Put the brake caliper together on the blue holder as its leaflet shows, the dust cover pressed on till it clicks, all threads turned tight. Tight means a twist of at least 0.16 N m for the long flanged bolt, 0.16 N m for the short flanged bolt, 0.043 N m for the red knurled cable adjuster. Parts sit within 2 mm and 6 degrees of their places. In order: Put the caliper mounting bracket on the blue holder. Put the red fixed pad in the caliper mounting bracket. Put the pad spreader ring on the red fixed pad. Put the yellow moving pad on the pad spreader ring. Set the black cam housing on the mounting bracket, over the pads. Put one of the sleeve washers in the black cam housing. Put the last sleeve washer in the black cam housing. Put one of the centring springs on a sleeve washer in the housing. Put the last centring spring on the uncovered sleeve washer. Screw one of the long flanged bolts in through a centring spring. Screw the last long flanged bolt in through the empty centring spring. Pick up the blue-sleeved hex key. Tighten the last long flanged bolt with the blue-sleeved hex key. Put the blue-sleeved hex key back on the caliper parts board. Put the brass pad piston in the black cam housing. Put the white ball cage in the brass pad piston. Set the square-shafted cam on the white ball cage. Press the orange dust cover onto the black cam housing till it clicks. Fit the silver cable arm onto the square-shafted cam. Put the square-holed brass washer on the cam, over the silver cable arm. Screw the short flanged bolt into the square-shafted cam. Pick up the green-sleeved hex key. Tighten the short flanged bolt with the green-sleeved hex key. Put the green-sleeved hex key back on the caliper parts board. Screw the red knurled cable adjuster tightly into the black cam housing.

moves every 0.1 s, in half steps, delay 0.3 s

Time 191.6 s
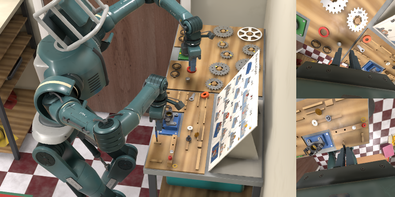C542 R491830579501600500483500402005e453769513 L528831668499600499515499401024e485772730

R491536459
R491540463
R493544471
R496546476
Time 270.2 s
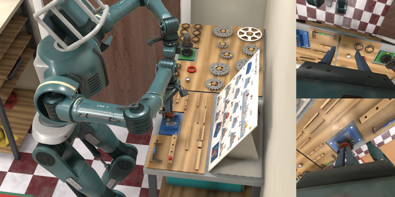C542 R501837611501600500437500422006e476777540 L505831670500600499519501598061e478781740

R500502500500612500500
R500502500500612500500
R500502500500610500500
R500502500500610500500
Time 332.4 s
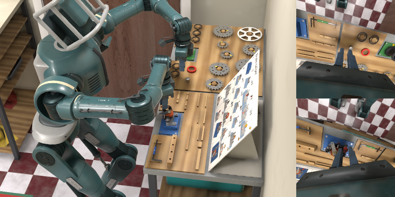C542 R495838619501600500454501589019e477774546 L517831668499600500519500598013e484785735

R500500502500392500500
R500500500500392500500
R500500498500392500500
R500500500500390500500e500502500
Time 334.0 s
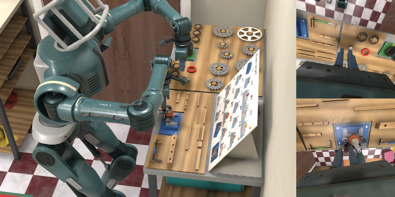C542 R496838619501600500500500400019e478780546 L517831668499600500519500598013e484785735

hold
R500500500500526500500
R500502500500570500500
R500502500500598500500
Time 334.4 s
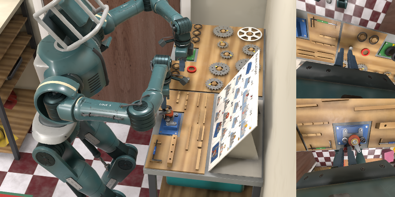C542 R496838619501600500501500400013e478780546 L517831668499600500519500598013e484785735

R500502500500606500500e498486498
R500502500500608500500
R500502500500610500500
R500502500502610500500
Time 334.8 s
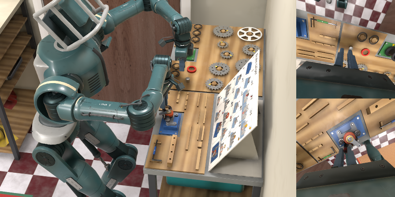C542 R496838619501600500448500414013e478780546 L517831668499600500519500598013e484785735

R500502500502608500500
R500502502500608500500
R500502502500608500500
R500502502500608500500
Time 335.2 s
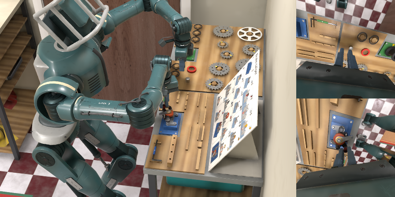C542 R495838619501600500402501481013e478778546 L517831667499600500519500598013e484785734

R502502500500608500500
R502502500500610500500
R500500500500610498500e498482502
R500500500500610498500
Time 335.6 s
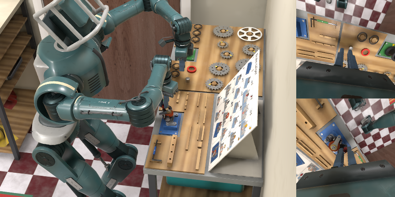C542 R495838619501600500419501559013e478776546 L517831668499600500519500598013e484785734

R500500500500610500500
R500500500500610500500
R500500500500610500500
R500500500502610500500
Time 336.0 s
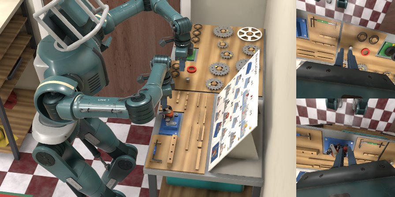C542 R496838619501600500489501599013e477773546 L517831668499600500519500598013e484785734

R500500500502610500500e496482503
R500500500500610500500
R500500500500612500500
R500500500500586500510
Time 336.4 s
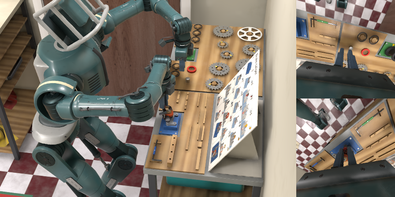C542 R496838619501600500566499575013e477771547 L517831668499600500519500598013e484785735

R500500500500540500506
R500500500
hold
R500494500
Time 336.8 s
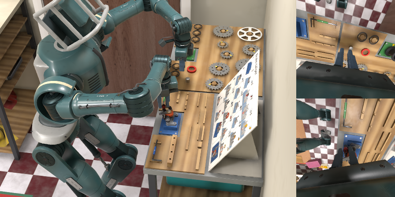C542 R495838619501600499599499516022e476768548 L517831668499600500519500598013e484785735

R500484500
R500482500
hold
R500498500
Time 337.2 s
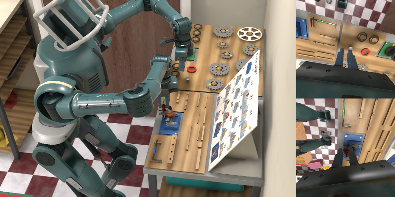C542 R495837619501600499599499515019e476767548 L517831668499600500519500598013e484785735

hold
hold
R499480482
R499462458500502500521
R495466424
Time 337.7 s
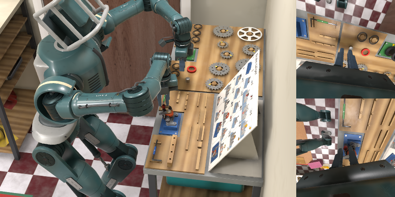C542 R495835619501600499599499515019e476766548 L517831668499600500519500598013e484785735

R492478398
R492482386
R492482384500500502500
R490482384
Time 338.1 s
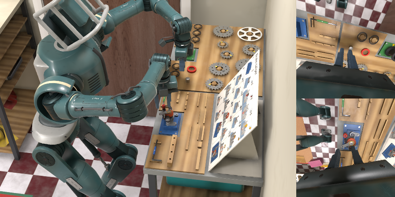C542 R495829607501600499599499515038e472764539 L517831668499600500519500598013e484785735

R490482384e423506422
R492482386e421506433
R491482390
R492486410
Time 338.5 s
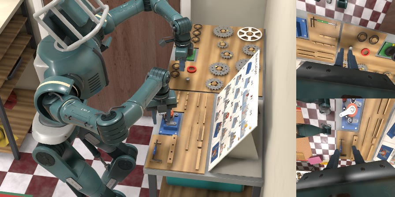C542 R493825581501600500599499515040e457765518 L517831668499600500519500598013e484785735

R496490434
R500494465
R500498490
hold
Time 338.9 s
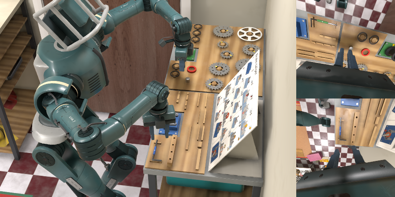C542 R491822559501600500599499515040e440768505 L517831667499600500519500598013e484785735

hold
hold
hold
hold
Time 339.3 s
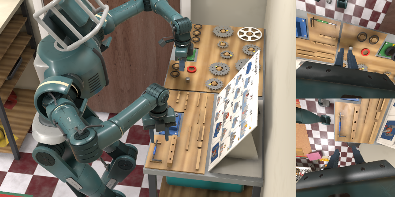C542 R491821557501600500599499515040e438768503 L517831668499600500519500598013e484785735

hold
hold
hold
hold
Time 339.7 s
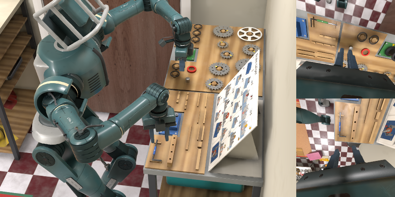C542 R491821557501600499599499515040e438768503 L517831668499600500519500598013e484785735

hold
hold
hold
hold
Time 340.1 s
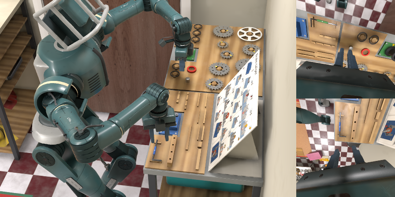C542 R491821557501600499599499515040e438768503 L517831668499600500519500598013e484785735

done
